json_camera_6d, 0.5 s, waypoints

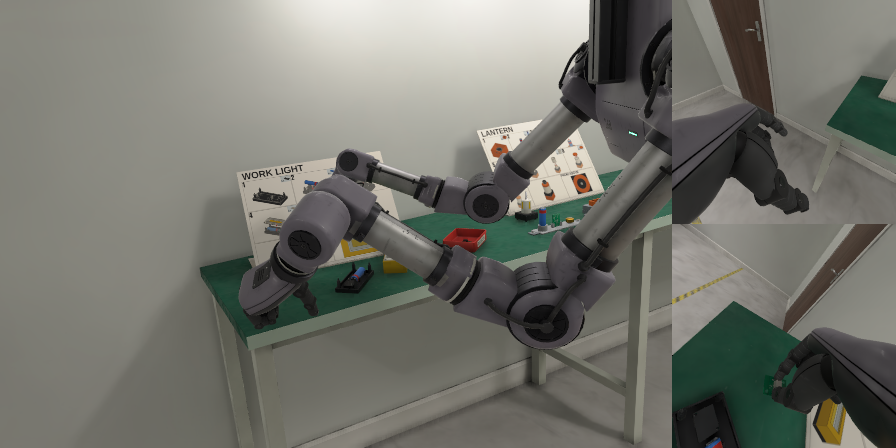R -44 66 1299, 7 96 25, -97 12 -21, 2, tips 15 33 124, 21 56 126, 5 44 63, -12 42 56, -28 39 51. L -86 138 852, 21 68 71, 97 -10 -20, 58, tips 15 3 124, 25 -95 126, 5 -44 74, -11 -40 66, -27 -38 59. Base. Camera 493, -10 -96 -27
{"right": {"position": [-0.044, 0.066, 1.299], "rotation": [0.237, 0.233, -0.943, -0.969, 0.122, -0.213], "gripper": 0.002, "thumb": [0.015, 0.033, 0.124], "index": [0.021, 0.056, 0.126], "middle": [0.005, 0.044, 0.063], "ring": [-0.012, 0.042, 0.056], "little": [-0.028, 0.039, 0.051]}, "left": {"position": [-0.086, 0.138, 0.852], "rotation": [0.059, -0.730, 0.681, 0.975, -0.104, -0.197], "gripper": 0.058, "thumb": [0.015, 0.003, 0.124], "index": [0.025, -0.095, 0.126], "middle": [0.005, -0.044, 0.074], "ring": [-0.011, -0.040, 0.066], "little": [-0.027, -0.038, 0.059]}, "base": [0.000, 0.000, 0.000]}

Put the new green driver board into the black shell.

{"right": {"position": [-0.003, 0.068, 1.278], "rotation": [-0.304, 0.277, -0.911, -0.951, -0.030, 0.308], "gripper": 0.000, "thumb": [0.018, 0.046, 0.120], "index": [0.020, 0.044, 0.121], "middle": [0.005, 0.045, 0.063], "ring": [-0.012, 0.042, 0.056], "little": [-0.027, 0.039, 0.052]}, "left": {"position": [-0.086, 0.138, 0.852], "rotation": [0.060, -0.729, 0.682, 0.975, -0.104, -0.196], "gripper": 0.058, "thumb": [0.015, 0.003, 0.124], "index": [0.025, -0.095, 0.126], "middle": [0.005, -0.044, 0.074], "ring": [-0.011, -0.040, 0.066], "little": [-0.027, -0.038, 0.059]}, "base": [0.000, 0.000, 0.000]}
